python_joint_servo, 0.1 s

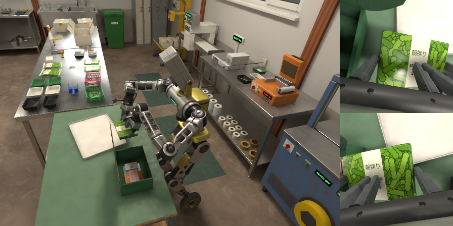R joints 82 31 -65 112 -105 94 73, 449 -53 1001, 33 24 -91, 9 -97 -23, 73. L joints 76 29 -58 114 -111 99 72, 449 52 1001, 36 -24 -90, -9 -97 22, 73. Torso joints 359. Base. Camera 679 1063 1880, -37 -73 -58, -91 42 5
right.servo_j([1.427, 0.548, -1.132, 1.960, -1.836, 1.634, 1.278])
right.gripper.move(0.073)
left.servo_j([1.326, 0.509, -1.019, 1.987, -1.931, 1.721, 1.258])
left.gripper.move(0.073)
torso.move(0.359)
base.move(0.000, 0.000, 0.000)

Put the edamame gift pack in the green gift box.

right.servo_j([1.425, 0.547, -1.128, 1.961, -1.833, 1.624, 1.275])
right.gripper.move(0.072)
left.servo_j([1.323, 0.507, -1.016, 1.991, -1.931, 1.711, 1.258])
left.gripper.move(0.072)
base.move(0.000, 0.000, 0.024)
